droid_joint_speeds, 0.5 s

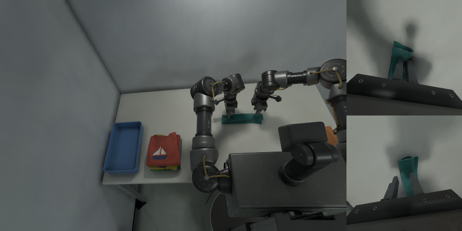R joints 109 6 -121 92 -61 19 86, 535 -79 69, -2 1 -100, -100 2 2, 31. L joints 103 1 -127 75 -61 36 73, 539 83 27, -24 1 -97, 97 -2 -24, 8. Torso joints 634. Base. Camera -127 278 1074, 55 13 -83, 1 -99 -14

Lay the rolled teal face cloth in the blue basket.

[-0.06, -0.10, -0.08, -0.34, -0.06, 0.35, -0.24, 0.72, 0.00, 0.00, 0.00, 0.00, 0.00, 0.00, 0.00, 0.96, 0.000, 0.000, 0.000, 0.000]
